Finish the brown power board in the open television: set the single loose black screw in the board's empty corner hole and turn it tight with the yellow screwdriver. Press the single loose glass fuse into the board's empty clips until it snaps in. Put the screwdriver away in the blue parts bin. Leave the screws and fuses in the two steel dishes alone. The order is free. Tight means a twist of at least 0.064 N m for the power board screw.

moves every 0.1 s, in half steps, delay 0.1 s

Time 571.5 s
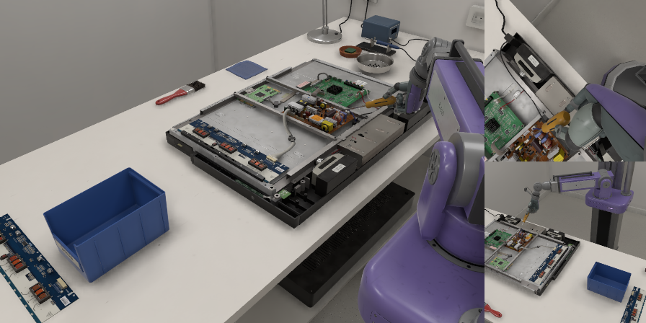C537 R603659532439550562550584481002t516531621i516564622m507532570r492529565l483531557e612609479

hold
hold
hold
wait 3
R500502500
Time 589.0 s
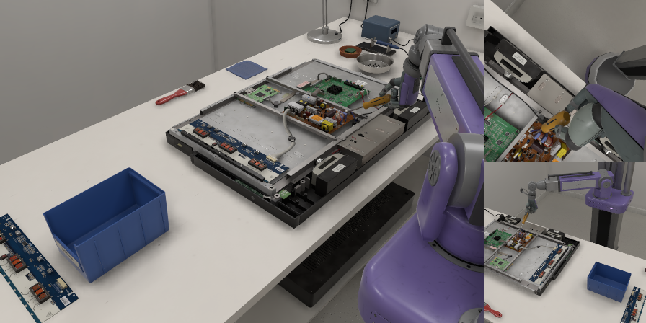C537 R601657534443559557542581458002t516531621i516564622m507532570r492529565l483531557e611605489

hold
R497498503
hold
R496498501
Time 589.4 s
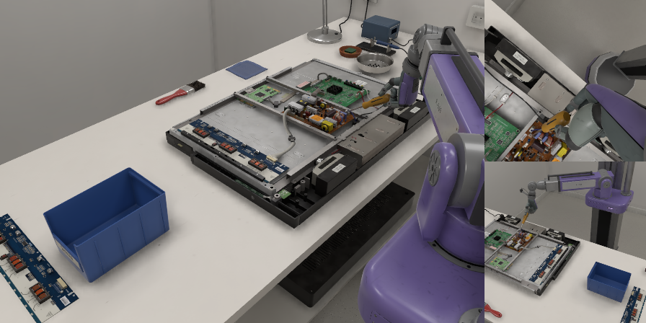C537 R600657534443559557542581458002t516531621i516564622m507532570r492529565l483531557e610605490

R496498501t503530486
hold
hold
hold
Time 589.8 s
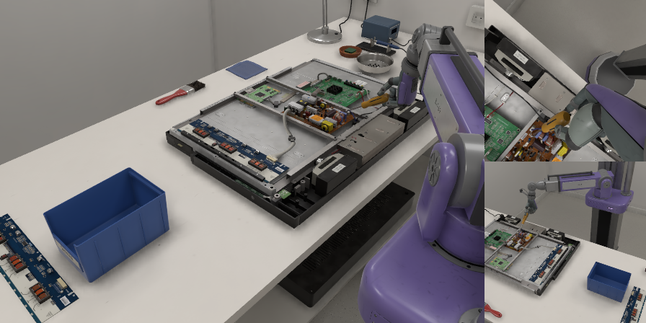C537 R600657535443559557542581458002t516531621i516564622m507532570r492529565l483531557e610605490

hold
hold
hold
hold
R502498498
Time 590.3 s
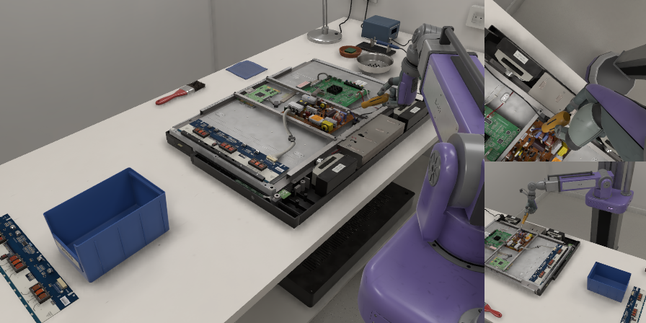C537 R600657535443559557542581458002t516531621i516563622m507532570r492529565l483531557e610605490

R503498497
R503498497
hold
R502498498
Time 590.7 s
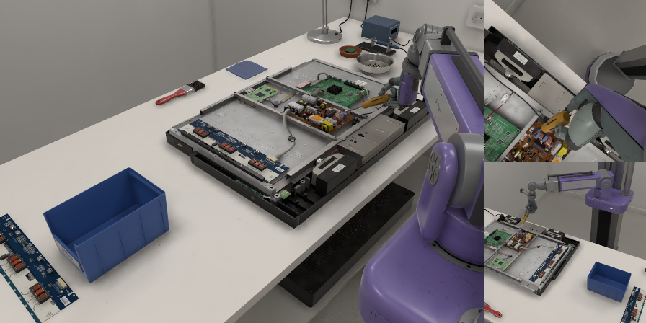C537 R600657534443559557542581458002t516531621i516563622m507532570r492529565l483531557e610605490

R502498498
R503498497
hold
R502498498
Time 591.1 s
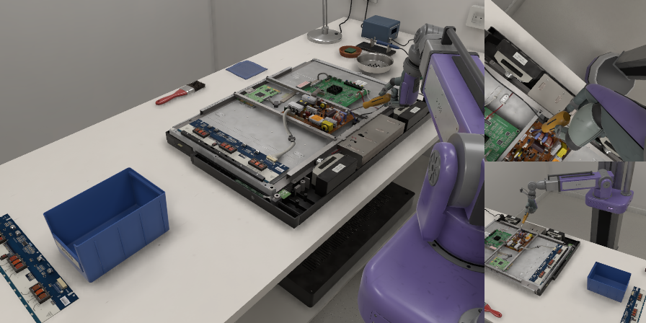C537 R601657534443559557542581458002t516531621i516563622m507532570r492529565l483531557e611605489

hold
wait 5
R501488496
R501478496
R499472496
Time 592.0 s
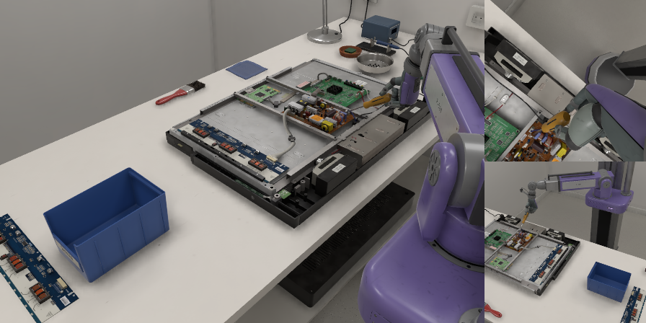C537 R601656534443559557542581459002t516531621i516563622m507532570r492529565l483531557e611603489

R498466500500498498500
R494456511498492490500
R490452521494484483500
R487456525491478477500
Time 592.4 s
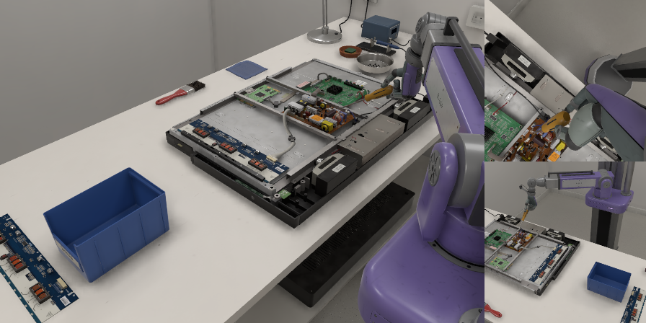C537 R600648535444563554547578459002t516531621i516563622m507532570r492529565l483531557e608595493

R485464528491478477500
R483468528493478477500
R481470527493478477500
R479470525491478475500
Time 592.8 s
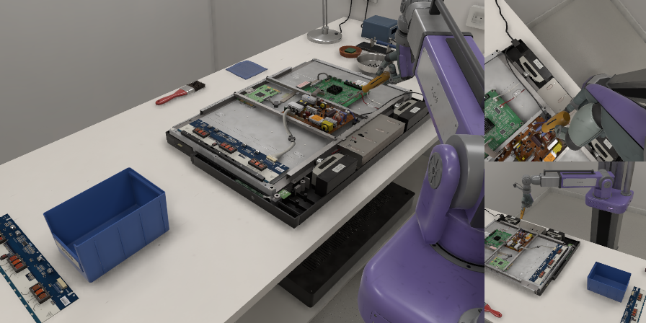C537 R597641540448575541566566464002t516531621i516563622m507532570r492529565l483531557e600587503

R477472525491478475500
R475474526493480477500
R472478524493480477500
R470480523491478477500
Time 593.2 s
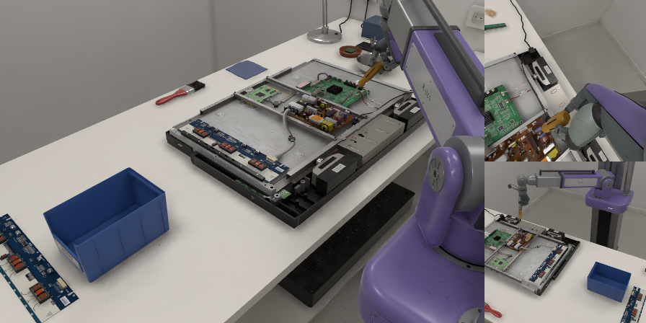C537 R592635546458587526583548473002t516531621i516563622m507532570r492529565l483531557e589582512

R470482523491478477500
R468484521493478477500
R466486522493478477500
R465488520493478477500
